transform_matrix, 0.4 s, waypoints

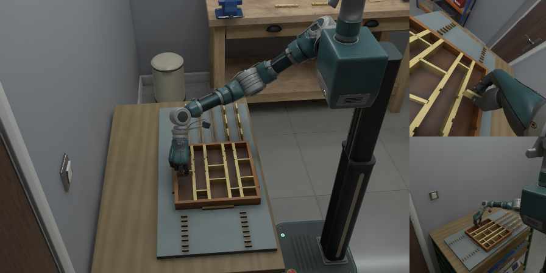R 605 30 898, 0 0 -100, 9 100 0, 1, tips 15 38 124, 24 53 126, 6 55 125, -10 43 56, -22 42 51. Base. Camera 574 1251 2147, -3 -75 -66, -100 6 -2
matrix: -0.996 0.093 0.003 0.605 0.093 0.996 0.005 0.030 -0.002 0.005 -1.000 0.898; gripper: 0.001; thumb: 0.015 0.038 0.124; index: 0.024 0.053 0.126; middle: 0.006 0.055 0.125; ring: -0.010 0.043 0.056; little: -0.022 0.042 0.051
base: 0.000 0.000 0.000

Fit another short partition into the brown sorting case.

matrix: -0.995 0.096 0.005 0.605 0.096 0.994 0.048 0.028 0.000 0.049 -0.999 0.897; gripper: 0.000; thumb: 0.019 0.057 0.117; index: 0.021 0.042 0.121; middle: 0.005 0.047 0.121; ring: -0.011 0.043 0.055
